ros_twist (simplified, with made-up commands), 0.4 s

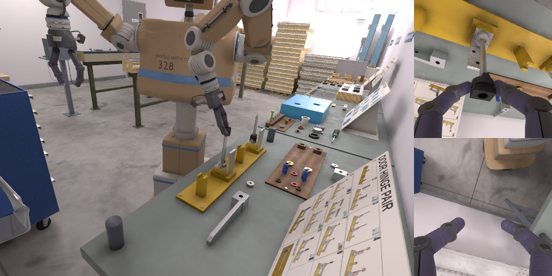R 357 -292 1146, 0 0 -100, 12 99 0, 50, tips 0 -33 146, 0 33 147. L 257 218 1018, -1 43 -90, -100 -2 0, 25, tips 0 21 146, 0 -21 146. Base. Camera 969 275 1311, -89 -15 -42, -20 98 8

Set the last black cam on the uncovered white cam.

right_twist: {linear: {x: 0.000, y: 0.000, z: 0.000}, angular: {x: 0.00, y: 0.00, z: 0.00}}
right_gripper: {position: 0.050}
right_thumb: {thumb_x: 0.000, thumb_y: 0.000, thumb_z: 0.000}
right_index: {index_x: 0.000, index_y: 0.000, index_z: 0.000}
left_twist: {linear: {x: -0.002, y: -0.001, z: -0.071}, angular: {x: 0.00, y: 0.00, z: 0.00}}
left_gripper: {position: 0.011}
left_thumb: {thumb_x: 0.000, thumb_y: 0.000, thumb_z: 0.000}
left_index: {index_x: 0.000, index_y: 0.000, index_z: 0.000}
cmd_vel: {linear: {x: 0.000, y: 0.000}, angular: {z: 0.000}}
